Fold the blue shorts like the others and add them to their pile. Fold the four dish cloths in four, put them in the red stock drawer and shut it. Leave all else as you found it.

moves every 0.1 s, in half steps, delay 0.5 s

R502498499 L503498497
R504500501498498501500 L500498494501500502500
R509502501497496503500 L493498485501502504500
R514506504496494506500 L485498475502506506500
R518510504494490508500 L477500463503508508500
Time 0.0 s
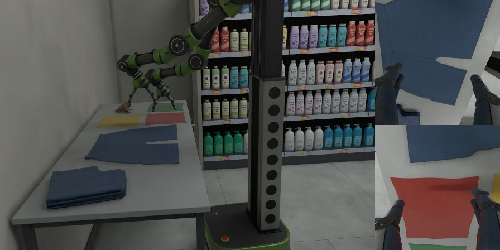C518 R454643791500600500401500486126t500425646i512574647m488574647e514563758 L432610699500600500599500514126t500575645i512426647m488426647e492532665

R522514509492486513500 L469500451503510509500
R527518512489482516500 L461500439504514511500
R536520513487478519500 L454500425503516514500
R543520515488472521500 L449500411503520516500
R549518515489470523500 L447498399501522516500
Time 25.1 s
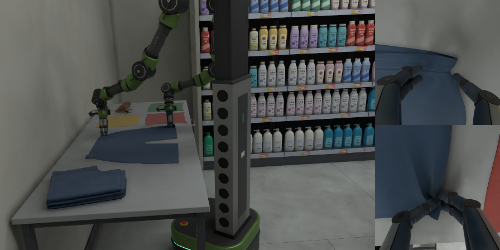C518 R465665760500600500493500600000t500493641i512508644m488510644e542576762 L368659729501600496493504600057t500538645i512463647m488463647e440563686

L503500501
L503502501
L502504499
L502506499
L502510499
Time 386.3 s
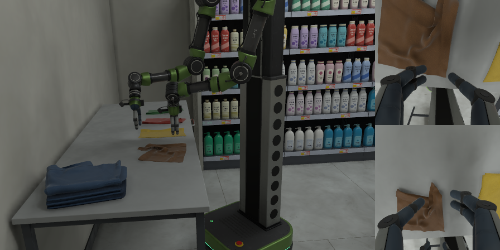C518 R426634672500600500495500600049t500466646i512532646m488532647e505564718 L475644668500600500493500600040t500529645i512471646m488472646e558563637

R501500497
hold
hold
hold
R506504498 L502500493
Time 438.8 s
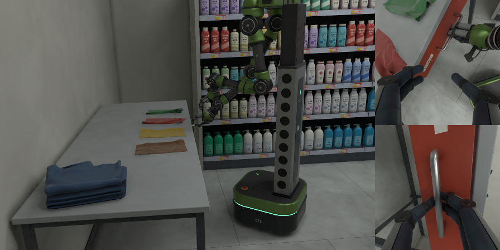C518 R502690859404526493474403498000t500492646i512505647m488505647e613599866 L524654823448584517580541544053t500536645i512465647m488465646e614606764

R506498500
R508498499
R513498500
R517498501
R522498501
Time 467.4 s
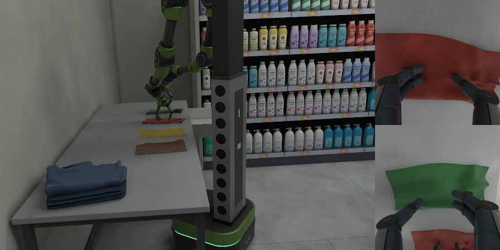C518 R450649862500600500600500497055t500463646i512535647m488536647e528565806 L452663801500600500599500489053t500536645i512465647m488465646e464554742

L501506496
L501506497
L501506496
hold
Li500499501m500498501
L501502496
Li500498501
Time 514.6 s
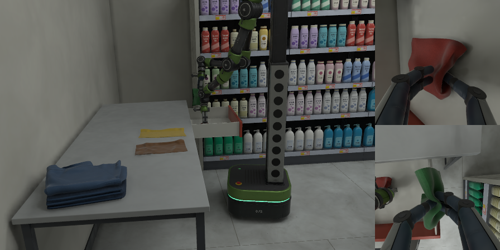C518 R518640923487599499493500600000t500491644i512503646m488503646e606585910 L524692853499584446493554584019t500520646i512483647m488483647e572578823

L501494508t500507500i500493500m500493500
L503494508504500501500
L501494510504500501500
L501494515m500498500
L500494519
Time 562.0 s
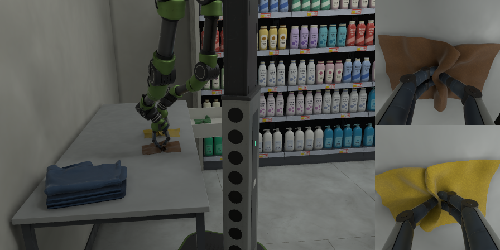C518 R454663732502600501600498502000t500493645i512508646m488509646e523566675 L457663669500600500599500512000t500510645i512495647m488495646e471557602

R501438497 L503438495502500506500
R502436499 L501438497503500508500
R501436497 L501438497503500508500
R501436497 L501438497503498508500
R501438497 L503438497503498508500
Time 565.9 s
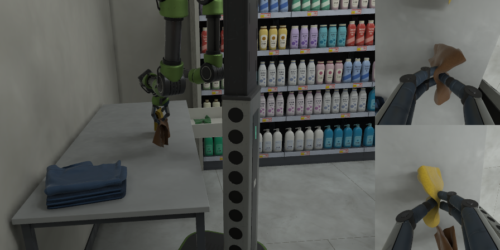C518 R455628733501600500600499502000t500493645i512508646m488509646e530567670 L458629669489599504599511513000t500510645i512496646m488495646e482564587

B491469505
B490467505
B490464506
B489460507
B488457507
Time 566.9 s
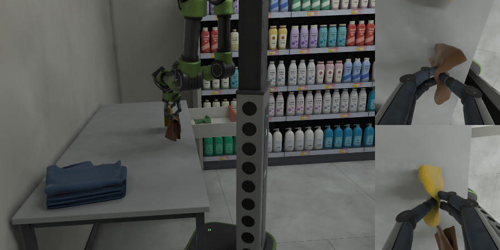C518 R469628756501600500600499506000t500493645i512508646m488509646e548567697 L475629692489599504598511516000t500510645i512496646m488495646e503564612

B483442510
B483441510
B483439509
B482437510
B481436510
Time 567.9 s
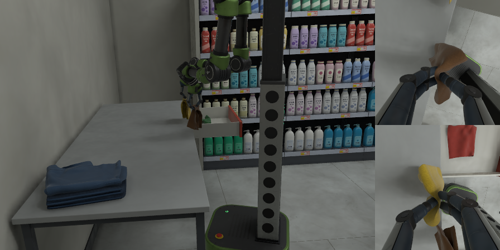C518 R497628803501600500599499512000t500493645i512508646m488509646e580567750 L506629740488599503597511523000t500510645i512496646m488496646e540564662

B481432511
B481433511
B481433511
B481433511
B481434510
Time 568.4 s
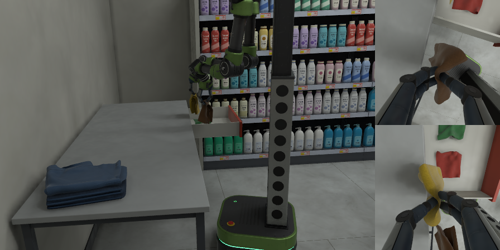C518 R512628832501600500599499516000t500493645i512508646m488509646e597567783 L524629769488599502596511527000t500510645i512496646m488496646e561564693

B481435510
B481436510
B482437511
B483438510
B483440510
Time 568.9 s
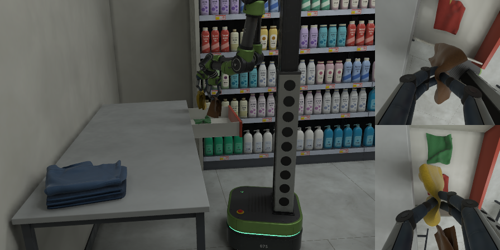C518 R525628862501600500598500521000t500493645i512508646m488509646e612567816 L540629800488599502595511531000t500510645i512496646m488496646e580564725

B483442509
B484444509
B484446509
B485448509
B486451508
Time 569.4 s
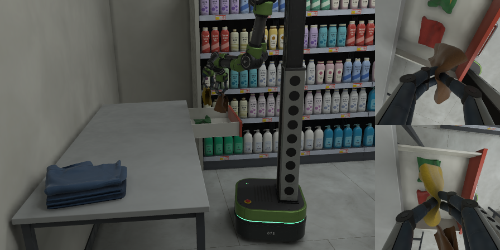C518 R537628890500600500597500524000t500493645i512508646m488509646e625567848 L554629829488599501593511534000t500510645i512496646m488496646e597564756

B487454507
B487456507
B488459507
B489462506
B490466505
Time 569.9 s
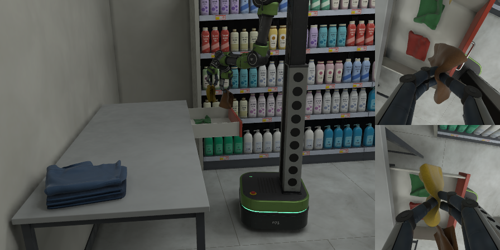C518 R546628915500600500596500528000t500493645i512508646m488509646e636567875 L565629854488599501592511538000t500510645i512496646m488496646e610564782

B491469505
B492472505
B493475504
B494479503
B495483503
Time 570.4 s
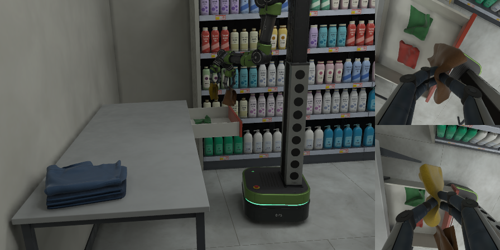C518 R552628934500600500595500530000t500493645i512508646m488509646e643567896 L573629874488599501591511540000t500510645i512496646m488496646e620564802

B495486502
B497489502
B498493501
hold
hold
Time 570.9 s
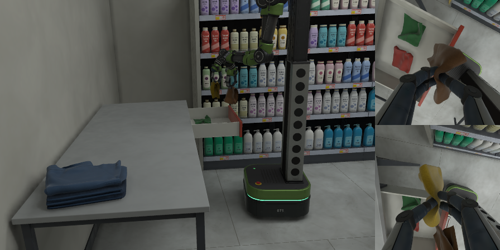C518 R556629946501600500595500531000t500493645i512508646m488509646e647567908 L578629886488599500590511541000t500510645i512496646m488496646e625564814

hold
hold
hold
hold
hold
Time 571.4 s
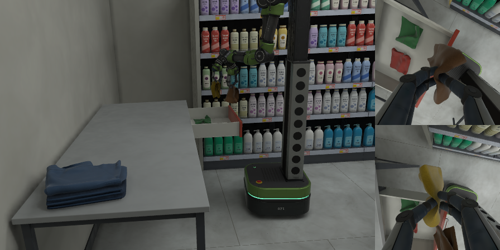C518 R557629950501600500595500532000t500493645i512508646m488509646e648567911 L579629890488599500590511542000t500510645i512496646m488496646e626564817

hold
hold
hold
hold
hold
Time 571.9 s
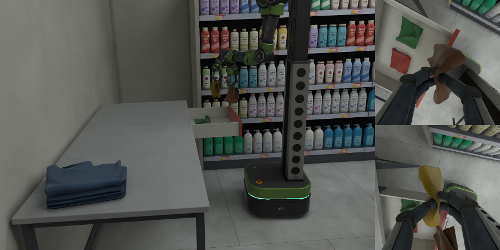C518 R557628949501600500595500532000t500493645i512508646m488509646e648567911 L579629890488599500590511542000t500510645i512496646m488496646e626564817

hold
hold
hold
hold
hold
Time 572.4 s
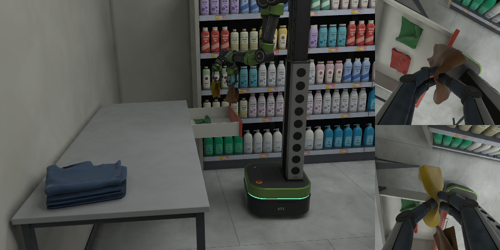C518 R557628949501600500595499532000t500493645i512508646m488509646e648567911 L579629890488599500590511542000t500510645i512496646m488496646e626564817

hold
R503498497502498499500 L497500492500498500500
R503498495502496499500 L494500487498496501500
R502500493504492499500 L487500479499492503500
R502500493506488498500 L482500472497490503500
R503500491505484496500 L477502463497488503500
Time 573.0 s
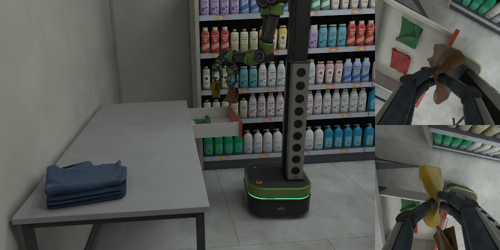C518 R557628949501600500595500532000t500493645i512508646m488509646e648567911 L579629890488599500590511542000t500510645i512496646m488495646e626564817

R503500489507482496500 L471502457496484506500
R502500487509478495500 L465504446496480506500
R503500484511476494500 L463504439494478506500
R503500484511474494500 L463504432494476506500
R503500484511474494500 L462504430494476506500
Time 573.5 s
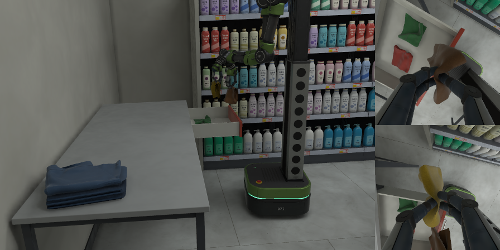C518 R557629949502600503593497537000t500493645i512508646m488509646e648567911 L576629886487599498588512546000t500509645i512496646m488495646e627565815

R501500485509472495500 L464504430492476507500
R501500485509472495500 L467504427492476507500
R501500485511472494500 L470502428491476505500
R501500485511474494500 L471502425491474505500
R501498485511474494500 L475502424491474505500
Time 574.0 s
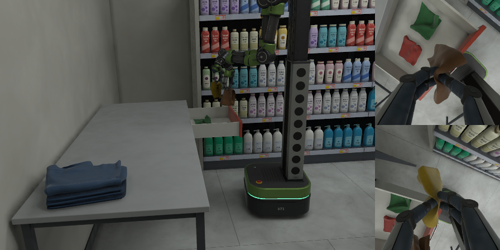C518 R557629946505599510585491552000t500493645i512508646m488509646e647567911 L568630874484598492579518558000t500509645i512496646m488495646e628566811

R501498485509472495500 L477500423492474507500
R501498485509472495500 L478500423492474507500
R501498483509472495500 L480500422492474507500
R501498483509472495500 L484500421491474505500
R499498485509472495500 L487498422491474505500
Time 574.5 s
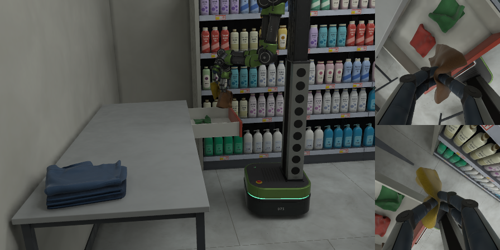C518 R557629943506598518573483566000t500493645i512508646m488509646e647567911 L561631858483597483567524570000t500509645i512496646m488495646e631566807

R499498485508472493500 L490498421491474505500
R499498484508472493500 L492498420491474505500
R499496484509472495500 L495498422491474505500
R499496484509472495500 L497498421491474505500
R499496484507472496500 L501498420491472505500
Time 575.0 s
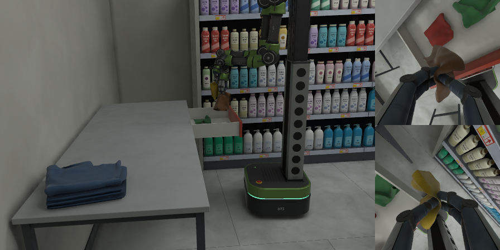C518 R557629941505596526557476578000t500494645i512508646m488509646e646567911 L557631842483595475552530580000t500509644i512496646m488495646e635567804

R501496483507472496500 L502496419491472505500
R501496483507472496500 L507496420491472505500
R501496483506472494500 L509494421491472505500
R499496484506472494500 L512494422491472503500
R498496482506472494500 L514494422491472503500
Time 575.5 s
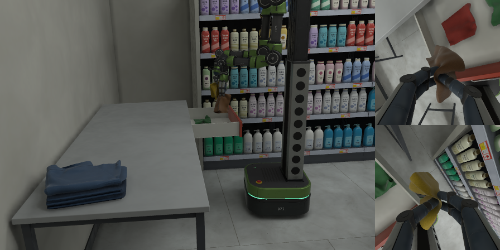C518 R556629938503594533540469586000t500495645i512508646m488508646e645567912 L556631826485593466536537586000t500509644i512496646m488495646e639567801

R498496482507470496500 L516494423491472503500
R500496481507472496500 L519492424491474503500
R501496483507474496500 L521492430491474503500
R501498485504476494500 L521492436491476503500
R500498487504480494500 L518494447492480503500
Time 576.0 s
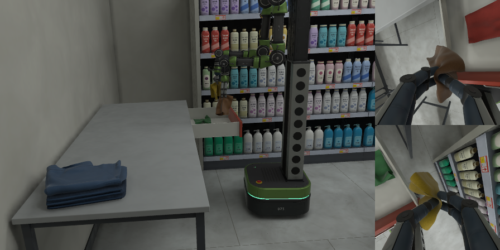C518 R556628934500593538520463591000t500495644i512508646m488508646e644567912 L558630809491591459517542589000t500509644i512496646m488495646e645567800

R500498487503482497500 L517496456492484503500
R501498491503488497500 L515494468494488502500
R502496493501490497500 L511496477496490501500
L509496484
R501498497 L506498492
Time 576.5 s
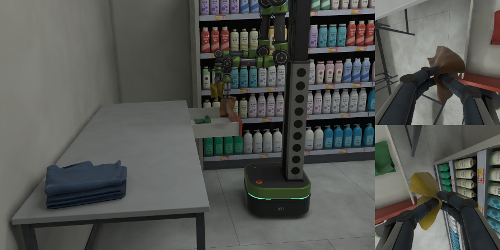C518 R555628931496591541502459591000t500495644i512508646m488508646e644567912 L561628795497588452500548588000t500509644i512496646m488495646e649566800

hold
hold
hold
hold
hold
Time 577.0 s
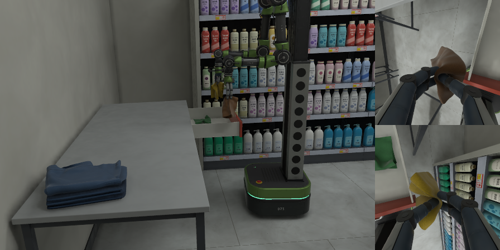C518 R555628930494591542495458591000t500495644i512508646m488508646e643567911 L563628790499587450494550587000t500509644i512496646m488495646e651566801

R503498503 L503500501
hold
hold
hold
hold
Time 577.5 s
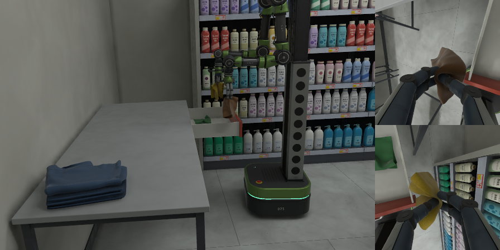C518 R555628930494591542495458591000t500495644i512508646m488508646e643567912 L563628790499587450494550586000t500509644i512496646m488495646e651566801

hold
R502504499 L502502499
R502516499e500516500 L502514499e498516501
R502532499e500534500 L502532499e498534501
R502550499e500550500 L503550501e498550501
R500564500e500556500 L501564502e498556501
R500564500e500556500 L500564500e498556501
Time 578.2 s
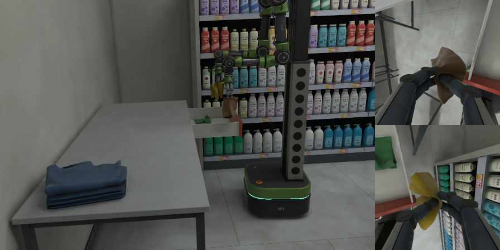C518 R555628930494591542495458591000t500495644i512508646m488508646e643567912 L563628790499587450494550586000t500509644i512496646m488495646e651566800

R502558499e500556500 L502560499e498556501
R502556499e502556499 L502556499e500556500
R503554501e502556499 L502554499e500556500
R503546501e502556499 L502546499e500556500
R503530501e502544499 L502530499e500544500
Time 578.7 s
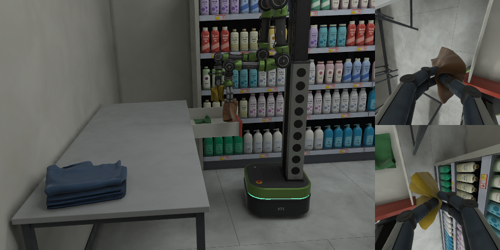C518 R555637930494591542495458591000t500495644i512508646m488508646e643576912 L564637791500587450494550586000t500509644i512496646m488495646e651575800

hold
hold
hold
hold
hold
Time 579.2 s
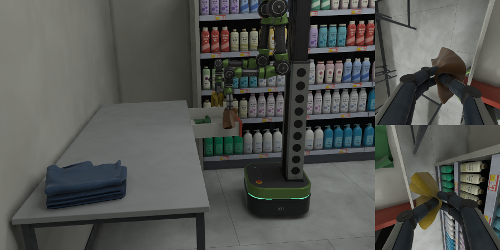C518 R555648930494591542495458591000t500495644i512508646m488508646e643587912 L563648790499587450494550586000t500509644i512496646m488495646e651586800

hold
hold
hold
hold
hold
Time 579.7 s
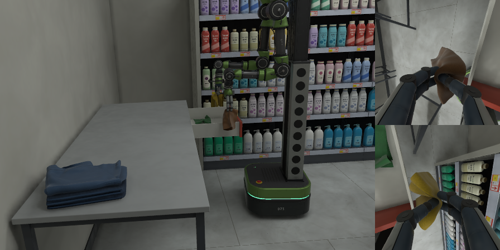C518 R555649930494591542495458591000t500495644i512508646m488508646e643588912 L563649790499587450494550586000t500509644i512496646m488495646e651587800

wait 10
L502502499498500501500
L502508499494500500500
L504516499491500499500
L502522499487500500500
L501528497485498499500
L502534499481500500500
L502538499477500499500
L503538503475500500500
R502498499 L501536510479500501500
L500534519485500501500
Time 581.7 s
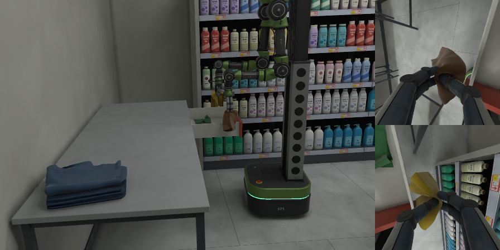C518 R555649930494591542495458591000t500495644i512508646m488508646e643588912 L564652790500584445494555584000t500509644i512496646m488495646e650587800

L501532534489500499500
L500528544492500501500
L500522551
L498518551
L498514551
